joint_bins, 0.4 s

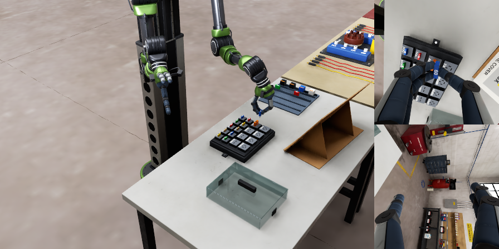R joints 31 -1 141 0 -100 0, 504 -469 1258, 85 -49 -17, 15 -8 99, 126, tips 0 -75 146, 12 74 147, -12 74 147. L joints -23 10 93 -24 -76 -138, 540 63 952, -8 -2 -100, 94 33 -8, 3, tips 0 10 144, 12 -10 146, -12 -10 146. Torso joints 763. Base. Camera 1425 -1189 1966, -61 54 -58, 68 73 -4

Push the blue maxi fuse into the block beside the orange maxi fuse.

128 128 128 128 128 128 255 128 128 128 128 128 128 128 128 128 110 138 100 136 152 117 0 128 128 128 128 128 128 128 128 128 128 128 128 128
